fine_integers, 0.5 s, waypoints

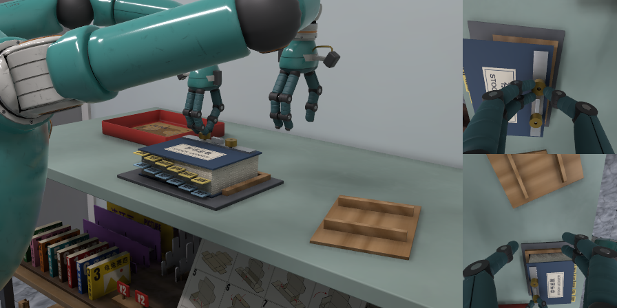R 509 -371 173, 0 0 -100, -100 0 0, 69, tips 0 -43 146, 12 43 146, -12 43 147. L 537 -100 105, 0 1 -100, 100 5 0, 11, tips 0 14 144, 12 -15 145, -12 -13 145. Base. Camera -376 -979 406, 72 63 -28, 66 -75 1
50865,-37062,17335,22232,-22146,-22,6908,0,-4324,14593,1152,4295,14637,-1151,4292,14681,53664,-9981,10475,-21644,-22709,-56,1104,0,1380,14383,1152,-1525,14505,-1152,-1342,14525,0,0,0

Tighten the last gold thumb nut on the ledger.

50903,-37048,17357,22229,-22145,-25,6962,0,-4356,14593,1151,4277,14633,-1151,4330,14682,53633,-9955,10056,-30471,-7244,-14,782,0,1224,14337,1152,-1288,14485,-1152,-1222,14467,4,6,-4
